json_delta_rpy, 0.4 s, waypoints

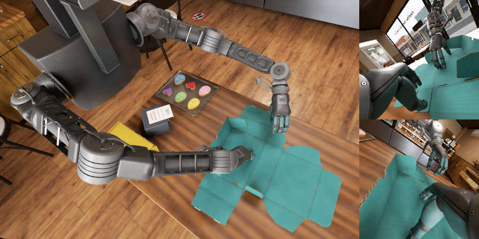R 577 92 16, 1 1 -100, 26 96 2, 96, tips 15 -12 123, 21 106 124, 4 106 125, -13 107 122. L 627 302 55, 20 -31 -93, -51 78 -37, 39, tips 15 -19 125, 21 -74 125, 4 -74 125, -12 -75 122. Base. Camera 698 -239 839, -45 36 -82, 77 63 -14

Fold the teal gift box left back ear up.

{"right": {"position": {"x": -3.7, "y": -4.2, "z": -15.0}, "rotation": {"roll": -3.2, "pitch": 1.5, "yaw": -0.4}, "thumb": {"thumb_x": 0.5, "thumb_y": 0.8, "thumb_z": 0.0}, "index": {"index_x": 0.1, "index_y": 0.3, "index_z": -0.2}, "middle": {"middle_x": -4.4, "middle_y": -0.2, "middle_z": 2.1}, "ring": {"ring_x": 0.1, "ring_y": -0.8, "ring_z": -0.6}}, "left": {"position": {"x": 40.8, "y": 22.0, "z": -14.0}, "rotation": {"roll": 6.4, "pitch": 3.7, "yaw": 9.6}, "thumb": {"thumb_x": -0.1, "thumb_y": -0.1, "thumb_z": 0.0}, "index": {"index_x": 0.0, "index_y": -0.2, "index_z": 0.0}, "middle": {"middle_x": 0.0, "middle_y": 0.1, "middle_z": 0.0}, "ring": {"ring_x": 0.0, "ring_y": 0.2, "ring_z": 0.0}}}
